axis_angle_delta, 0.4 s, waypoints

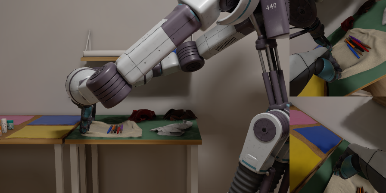R 846 127 796, 8 6 -100, 77 -63 2, 0, tips 21 47 154, 30 62 155, 6 60 155. L 717 258 791, 8 6 -99, -68 74 -1, 0, tips 21 -49 154, 30 -65 156, 6 -58 153. Base. Camera -784 1398 1202, 69 -71 -14, -72 -70 -1

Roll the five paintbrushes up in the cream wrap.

right position: -0.9 -0.9 2.1; rotation: 0.70 -0.68 -0.21 11.1; thumb: 0.2 2.1 -0.7; index: -0.1 -1.3 -0.5; middle: 0.0 -0.5 -0.3
left position: -0.9 -0.8 2.3; rotation: 0.66 -0.75 0.00 10.8; thumb: 0.2 -2.0 -0.8; index: -0.1 1.4 -0.6; middle: 0.0 0.3 -0.2
base: 0.0 0.0 0.0
